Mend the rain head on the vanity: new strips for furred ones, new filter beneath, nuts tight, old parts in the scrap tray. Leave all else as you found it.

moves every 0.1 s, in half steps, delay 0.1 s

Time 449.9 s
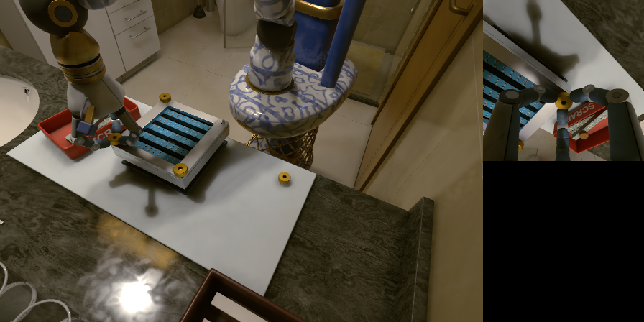C549 R439599351500600500409500541022t500482633i517509632m483508633e500519401

R498500499500614500500
R498500499500614500500
R499500502500614500500
R499500502500614500500
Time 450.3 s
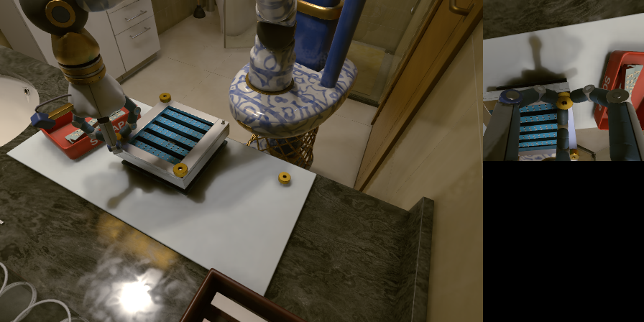C549 R439599350500600500469500595022t500483632i517510632m483508633e504521397

R499500502500614500500
R499500502500606500500
R499500502502566501500
R499498502502526501500
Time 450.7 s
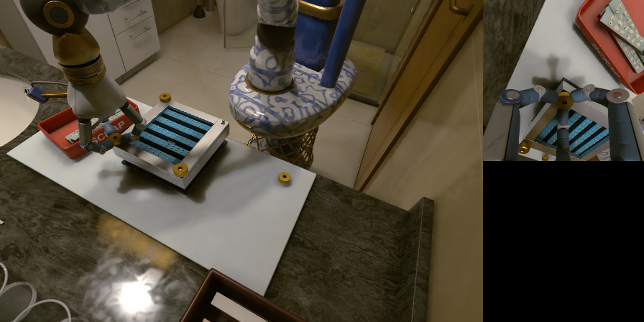C549 R439599350500600500554500584022t500483632i517510632m483508633e507524392

hold
hold
R501500502500494500500t500502498i497499498m504498498
R501500502500482500500t500501499i499500499m501499499
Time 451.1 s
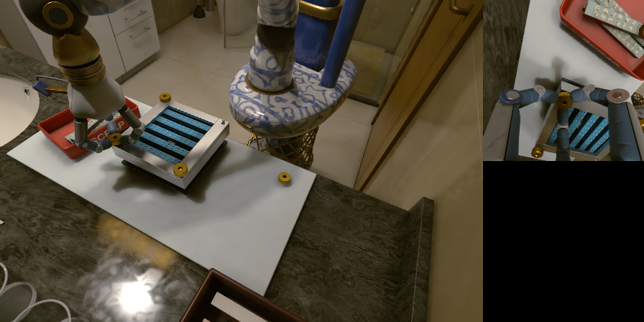C549 R439599350500600501558500582022t500483632i518510632m483508633e508524392

R499498502501444498500t500499500i501500500m499500500
R499498502501404498500t500499500i501501500m499501500
R499498502500382500500t500498500i502501500m499502500
R500500500498380499500t500498500i503501500m498502500
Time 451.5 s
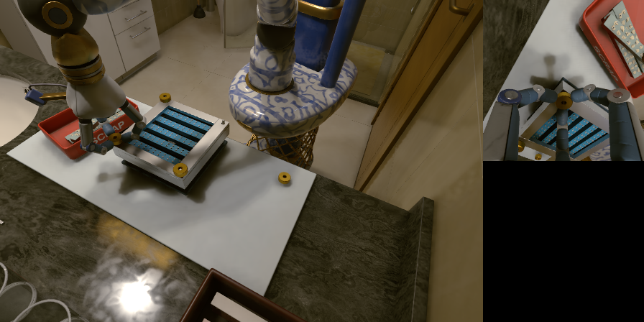C549 R439599351500600501512499599025t500480633i518510632m481508633e505522395

R500500500498380499500t500494500i505503500m495504500
R500498500500380500500t500493500m495504500e487494515
R500498500500380500500
R499500498500378500500
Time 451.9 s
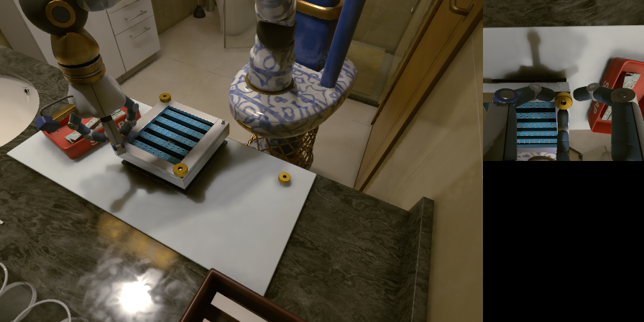C549 R439599351500600500439500579035t500475633i523513632m478512633e502520399

R498500499500380500500
R500500500500380500500
R500498500500380500500
R500498500500380500500
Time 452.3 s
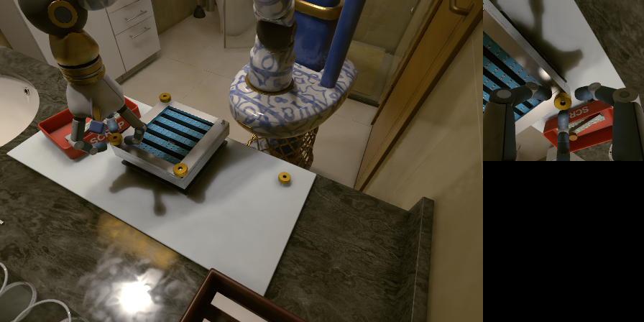C549 R439599350500600500400500503039t500472633i524513632m476513633e499519402

R500500500500380500500
R500500500500380500500
R500498500500380500500
R500498500500380500500
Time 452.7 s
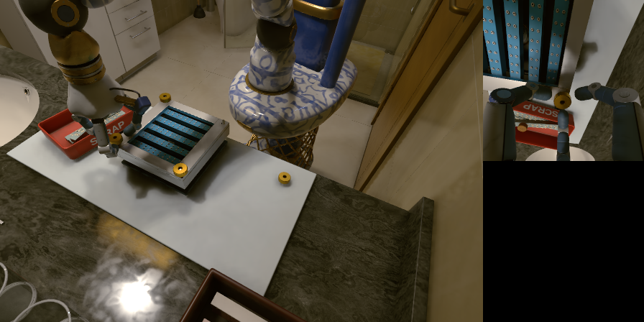C549 R439599350500600500435500424039t500472633i524513632m476513633e495518406

R498500499500380500500
R498500499502380501500
R500500500502380501500
R500500500500380500500
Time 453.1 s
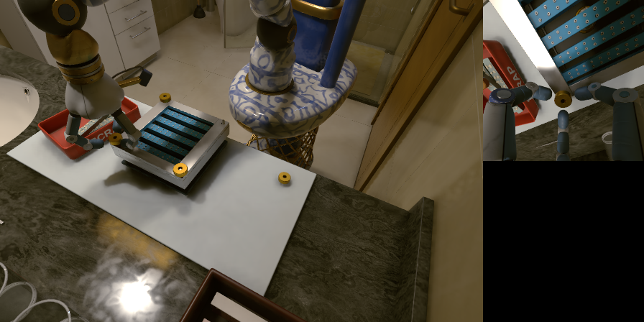C549 R439599350500600500528500404039t500472633i524513632m476513633e491518410

R500500500500380500500
R500500500500380500500e489500509
R500498500500380500500
R500498500500388500500
